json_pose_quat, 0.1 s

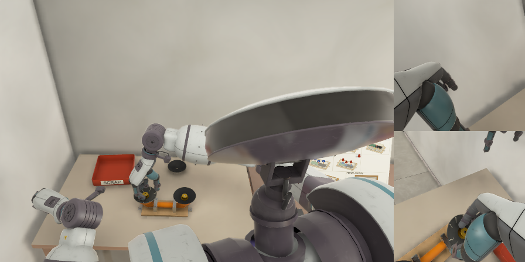R 677 106 112, 3 -33 -94, -10 94 -33, 22, tips 21 34 153, 22 98 156, 9 55 93. L 620 456 192, 46 20 -86, -50 -75 -44, 72, tips 21 5 153, 22 -121 154, 8 -54 93. Base. Camera -143 243 980, 77 -30 -57, -34 -94 4
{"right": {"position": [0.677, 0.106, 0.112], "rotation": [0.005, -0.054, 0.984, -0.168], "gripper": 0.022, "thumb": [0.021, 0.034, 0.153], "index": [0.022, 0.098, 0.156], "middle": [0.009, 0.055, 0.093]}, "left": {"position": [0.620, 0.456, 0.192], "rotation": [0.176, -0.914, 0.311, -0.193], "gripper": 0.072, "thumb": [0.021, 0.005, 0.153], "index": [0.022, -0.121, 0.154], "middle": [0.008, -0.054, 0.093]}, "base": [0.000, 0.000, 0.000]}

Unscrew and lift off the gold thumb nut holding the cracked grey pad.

{"right": {"position": [0.701, 0.098, 0.109], "rotation": [0.005, -0.048, 0.983, -0.176], "gripper": 0.009, "index": [0.022, 0.077, 0.153]}, "left": {"position": [0.621, 0.455, 0.191]}}
